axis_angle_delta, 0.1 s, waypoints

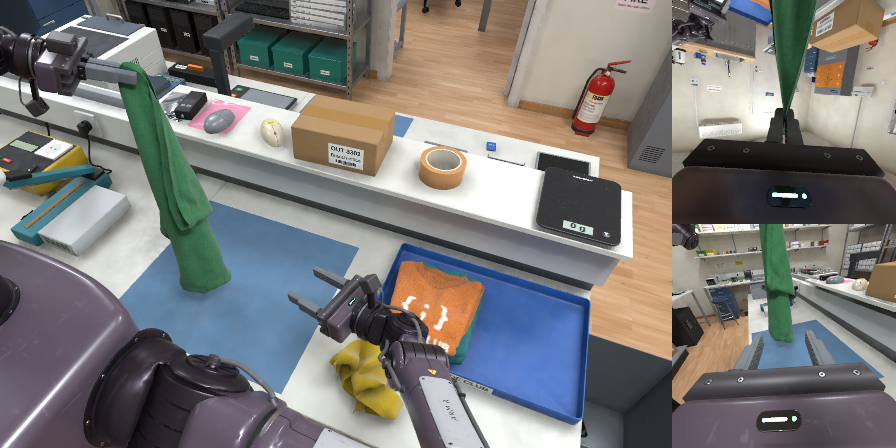R 405 -181 288, 26 96 -14, 97 -26 0, 60. L 470 157 604, 48 -83 -28, 87 50 0, 3. Base. Camera -42 -437 975, 64 28 -72, 40 -92 -1

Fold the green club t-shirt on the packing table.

right position: 0.0 -0.1 0.0; rotation: 0.98 -0.20 0.09 0.8
left position: 0.0 0.0 0.0; rotation: -0.75 0.44 0.49 0.4; gripper: 0.5
base: 0.0 0.0 0.0
